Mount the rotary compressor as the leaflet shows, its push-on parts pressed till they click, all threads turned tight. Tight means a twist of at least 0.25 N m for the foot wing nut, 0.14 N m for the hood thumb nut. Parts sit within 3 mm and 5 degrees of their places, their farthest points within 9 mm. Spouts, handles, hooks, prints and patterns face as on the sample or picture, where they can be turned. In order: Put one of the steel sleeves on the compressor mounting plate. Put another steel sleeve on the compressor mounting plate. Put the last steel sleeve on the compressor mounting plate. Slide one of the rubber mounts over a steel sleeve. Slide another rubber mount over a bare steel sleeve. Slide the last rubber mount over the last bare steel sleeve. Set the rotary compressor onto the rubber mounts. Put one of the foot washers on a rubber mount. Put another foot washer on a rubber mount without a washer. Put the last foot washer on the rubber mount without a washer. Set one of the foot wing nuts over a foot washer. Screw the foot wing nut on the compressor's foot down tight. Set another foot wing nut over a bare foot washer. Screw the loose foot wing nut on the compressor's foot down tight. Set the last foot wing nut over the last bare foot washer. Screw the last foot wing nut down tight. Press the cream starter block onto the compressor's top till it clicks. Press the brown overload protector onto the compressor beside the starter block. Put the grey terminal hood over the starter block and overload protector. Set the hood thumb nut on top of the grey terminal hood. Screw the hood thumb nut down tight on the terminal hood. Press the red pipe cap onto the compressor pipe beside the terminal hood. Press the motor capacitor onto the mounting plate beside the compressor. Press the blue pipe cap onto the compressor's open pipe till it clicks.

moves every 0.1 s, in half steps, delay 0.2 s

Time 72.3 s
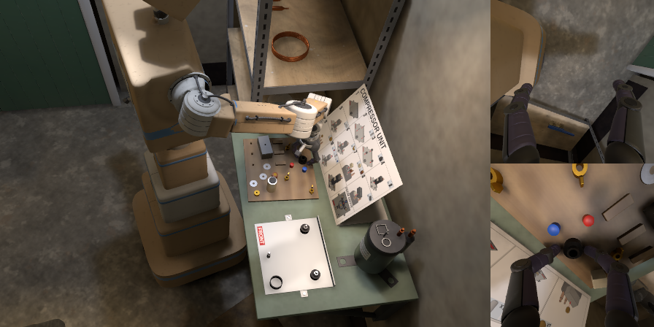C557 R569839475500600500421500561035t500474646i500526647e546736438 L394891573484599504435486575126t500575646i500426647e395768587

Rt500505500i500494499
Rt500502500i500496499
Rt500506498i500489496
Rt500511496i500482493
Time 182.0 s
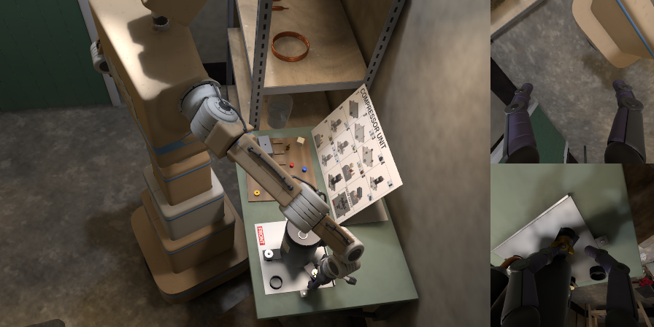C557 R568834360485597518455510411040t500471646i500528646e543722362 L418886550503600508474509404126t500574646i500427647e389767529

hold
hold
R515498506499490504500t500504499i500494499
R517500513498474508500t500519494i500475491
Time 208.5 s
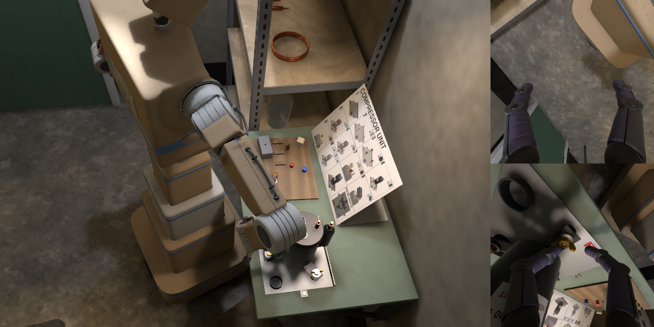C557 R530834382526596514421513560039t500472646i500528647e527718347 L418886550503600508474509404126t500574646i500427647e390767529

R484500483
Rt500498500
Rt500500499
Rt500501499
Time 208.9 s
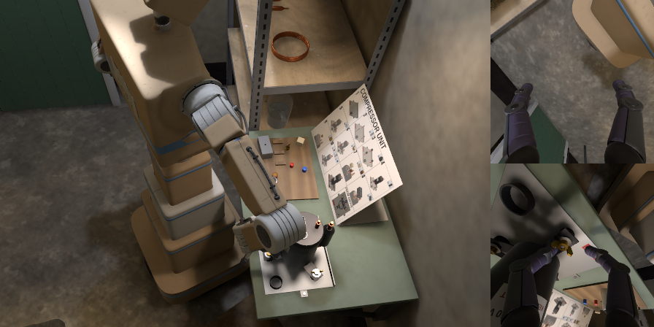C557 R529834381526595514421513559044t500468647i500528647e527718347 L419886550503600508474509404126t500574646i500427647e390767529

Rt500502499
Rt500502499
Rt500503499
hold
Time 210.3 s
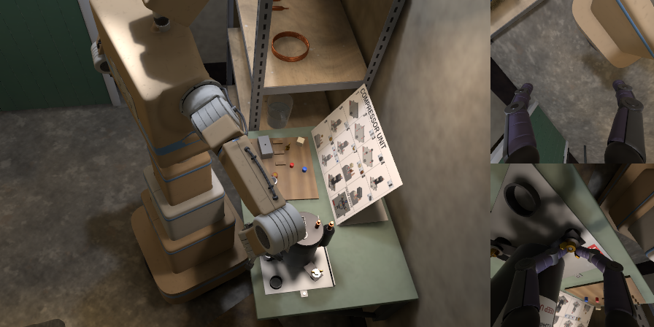C557 R532834379524595519419508559014t500484644i500514644e526715346 L418885550503600509474509404126t500574646i500427647e390767529

Ri500508502
Rt500505500i500495500
Rt500506500
Rt500506499
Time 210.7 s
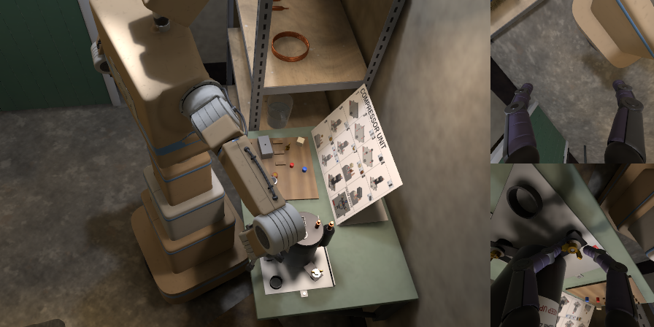C557 R532834378524595519420508559028t500478646i500523647e526715346 L418885550503600509474509404126t500574646i500427647e390767529

Rt500506500i500494500
Rt500505500i500494500
Rt500499500i500494500
Rt500505497i500491496
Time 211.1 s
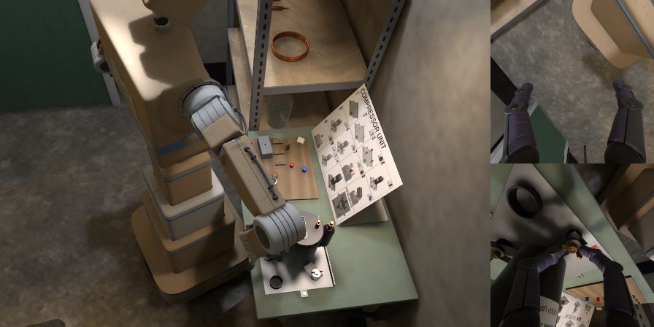C557 R532834379524595519420508559017t500483647i500516647e526715346 L418885550503600509474509404126t500574646i500427647e390767529

R500496502t500516493i500477489
Rt500520491i500473485
Rt500521490i500470483
R500496500500502498500t500523489i500466480
R500496502500514500500t500525487i500463476
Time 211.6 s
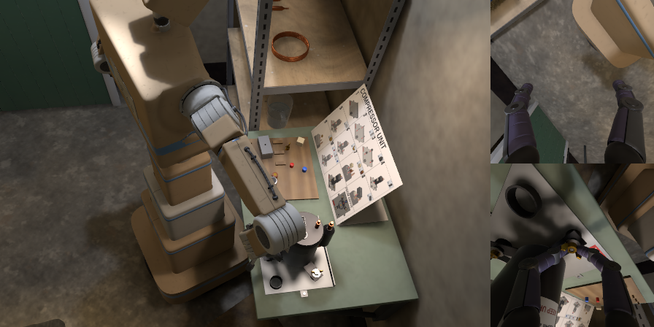C557 R532834379523595519420508559013t500485645i500515647e527715346 L418885550503600509474509404126t500574646i500427647e390767529

R500496502499528504500t500524487
R500496502499536504500
R498496501499538504500
R498496501499538504500
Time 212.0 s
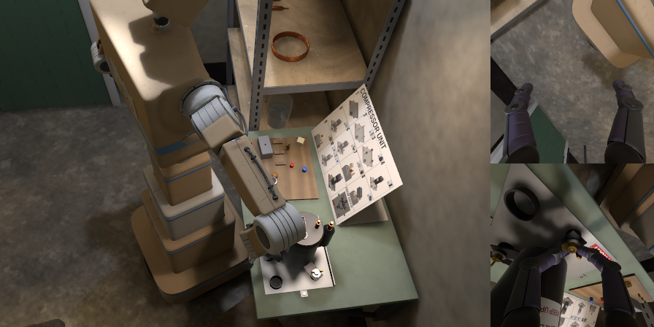C557 R532834379523596516429505571013t500486645i500515647e527715346 L418885550503600509474509404126t500574646i500427647e390767529

R500496502499538504500
R500496502499538504500i500465478
R498496501501538504500
R498496501501538502500t500525487i500464478
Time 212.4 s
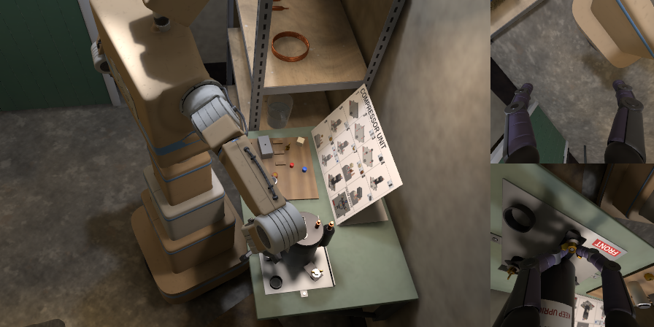C557 R532834379523597510447503585011t500486645i500513645e527716347 L418885550503600509474509404126t500574646i500427647e390767529

R498496501501538504500
R498496501501538504500
R498496501501536504500
R498496501501524502500
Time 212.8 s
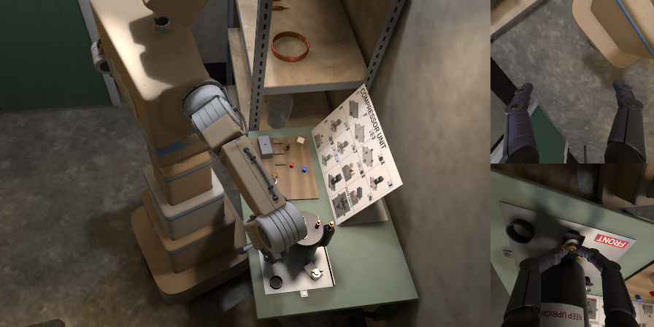C557 R532834379521598505470501595011t500486645i500513645e528716347 L418885550503600509474509404126t500574646i500427647e390767529

hold
hold
hold
hold
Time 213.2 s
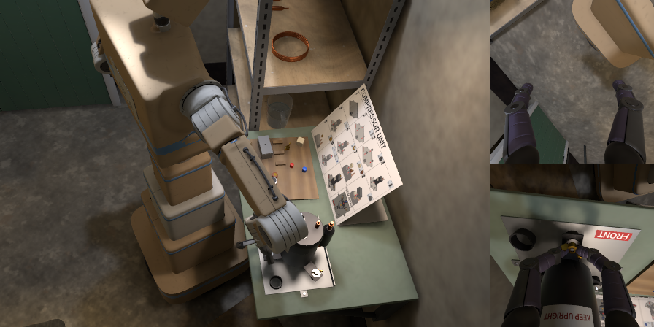C557 R532834379520598504481500598011t500486645i500513645e528716347 L418885550503600509474509404126t500574646i500427647e390767529

hold
R498494501t500513494i500480491
Rt500501500i500499500
R498492501t500498500i500502500
R498490501t500496500i500504500
R498484501
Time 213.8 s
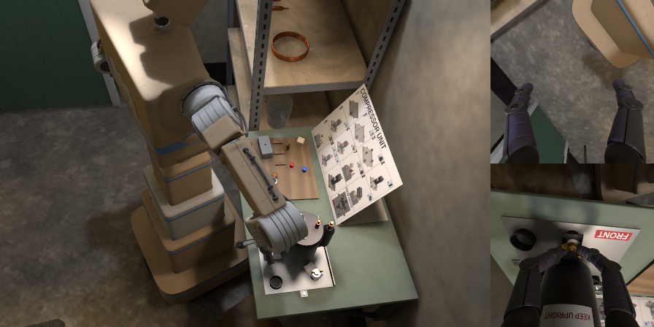C557 R532834379521598503482500598016t500483646i500515646e528716347 L418885550503600509474509404126t500574646i500427647e390767529

R500478502
R500474502
R500476502
R500484502i500502500
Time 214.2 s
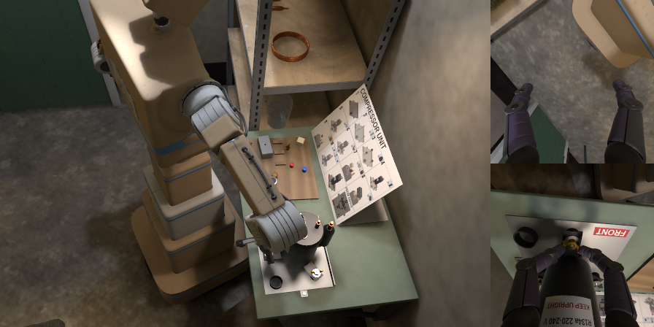C557 R532830379521598503483500599020t500481645i500518646e527713346 L418885550503600509474509404126t500574646i500427647e390767529

Rt500499500
Rt500498501i500502501
Ri500502501
R499494504t500500501i500501500
R499478520498498500500t500510497i500486495
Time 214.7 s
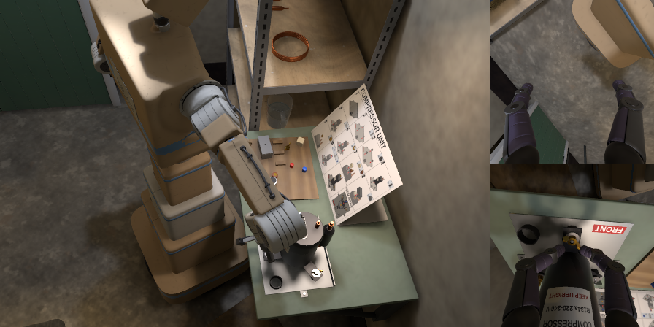C557 R532829379521598503483500599025t500479646i500520647e527712346 L418885550503600509474509404126t500574646i500427647e390767529

R502464542499496498500t500503500i500497500
R504472571500490498500t500512496i500483494
R509488595500486500500t500498501i500504502
R518498606498482500500e552556546
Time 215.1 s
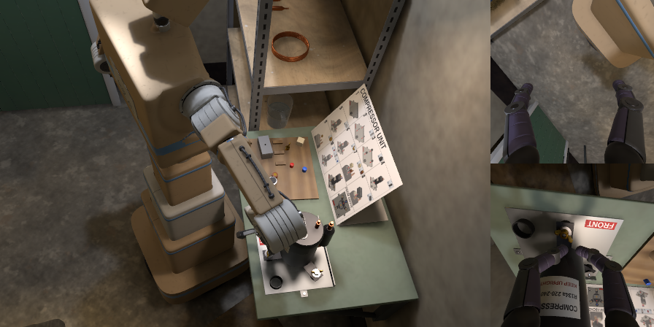C557 R533824387521598504480501598009t500486645i500512644e527712346 L418885550503600509474509404126t500574646i500427647e390767529

R527498606498480500500t500494502e563556561
R538496601500478502500
R544496596499478504500
R547496590500476502500
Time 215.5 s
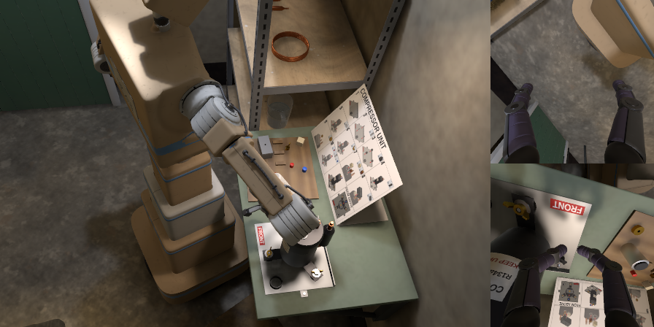C557 R538824409521598507466501594017t500483646i500516646e539723358 L419885550503600509474509404126t500574646i500427647e390767529

R545498584498476501500
R539498574498480501500
R533498564500484502500
R526498550500486500500
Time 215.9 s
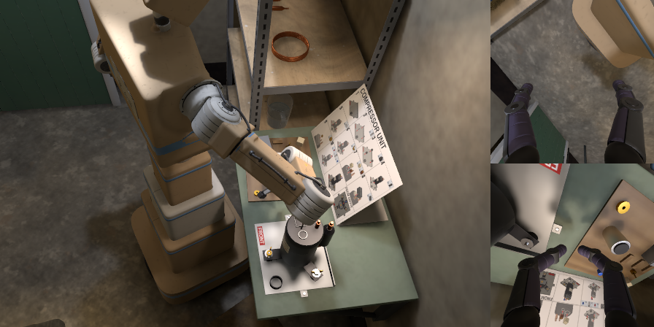C557 R549824429518598510450501586017t500483646i500517646e549728373 L419885550503600508474509404126t500574646i500427647e390767529

R517498537500488500500
R507498520
R502498507
hold
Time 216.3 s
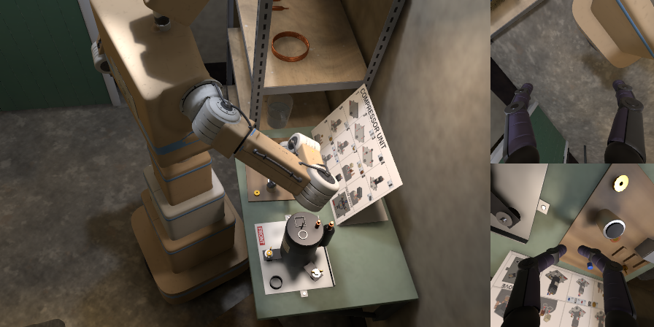C557 R553824436516598511444500583017t500483646i500517646e552730380 L419886550503600508474509404126t500574646i500427647e390767529

hold
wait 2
R497498497
hold
hold
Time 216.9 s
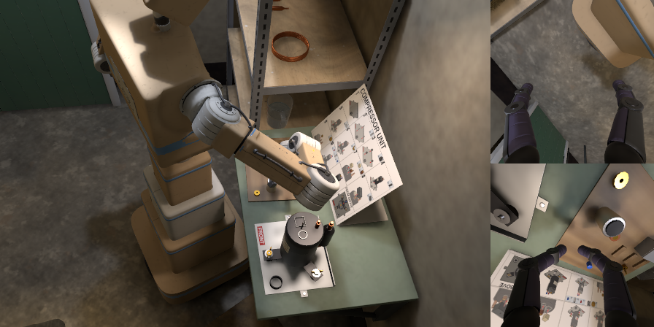C557 R553824436516598511444500583017t500483646i500517646e552730380 L419886550503600508474509404126t500574646i500427647e390767529

hold
B500501500
B502509500
B506523500
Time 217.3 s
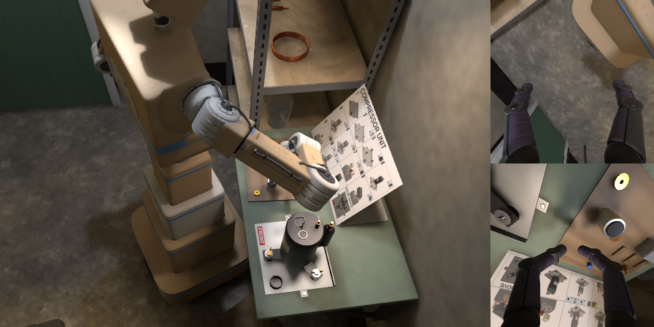C557 R553824436516598511444500583017t500483646i500517646e552730380 L418885551503600509474509404126t500574646i500427647e389767530

B510538500
B513548500
B514549500
B513546500
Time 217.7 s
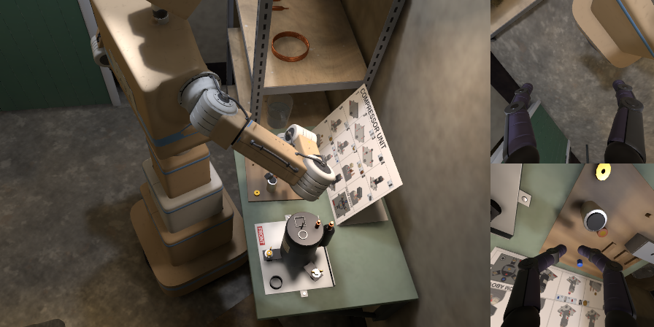C557 R548824453517598511444500583017t500483646i500517646e549730395 L414886568503600508474509404126t500574646i500427647e386767544

B509535500
B505519500
hold
hold
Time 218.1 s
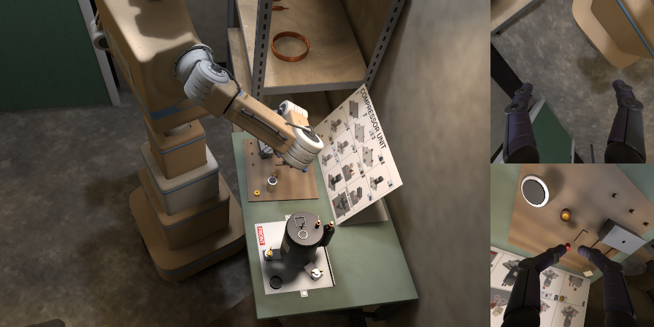C557 R545823466517598510444501583017t500483646i500517646e545730409 L411886581503600508474508404126t500574646i500427647e382767559

hold
hold
hold
hold
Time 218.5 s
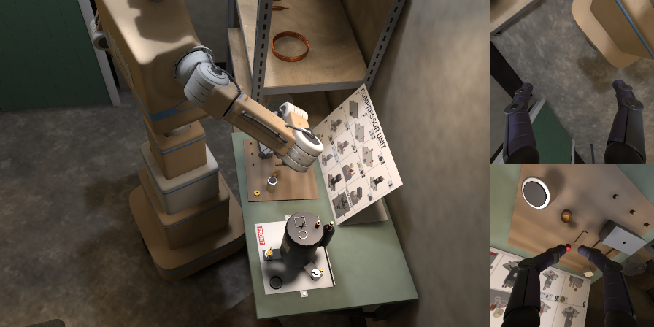C557 R546824464516598511444500583017t500483646i500517646e545730409 L412885579503600509474509404126t500574646i500427647e383767559

hold
hold
R510506527500492500500
R521514557500486500500
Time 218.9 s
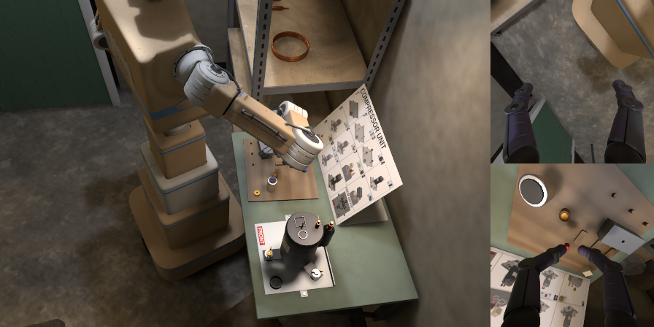C557 R546824465516598511444500583017t500483646i500517646e545730409 L412885580503600508474509404126t500574646i500427647e383767559

R528520577500482498500
R530524584500482498500
R529522582502482499500
R525518570502484499500
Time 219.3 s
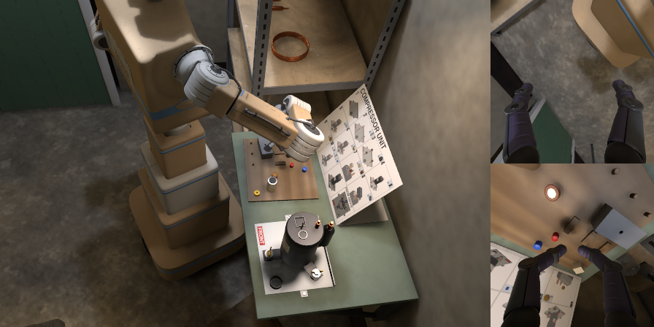C557 R552829482515598513434500575017t500483646i500517646e548734422 L412886580503600508474509404126t500574646i500427647e383767559

R520512552502488499500
R513508538500492498500
R507504520
hold
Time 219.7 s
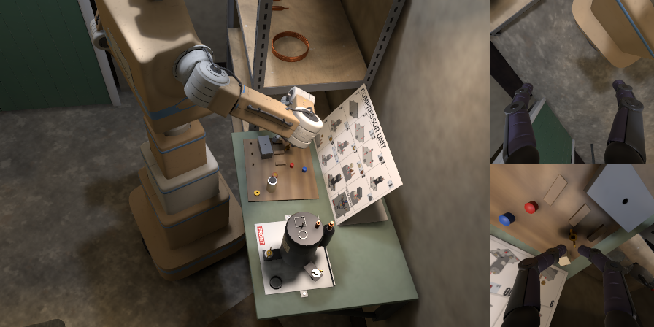C557 R556832491514598515428500569017t500483646i500517646e548736433 L412886580503600508474509404126t500574646i500427647e383767559

hold
hold
R498498500
hold
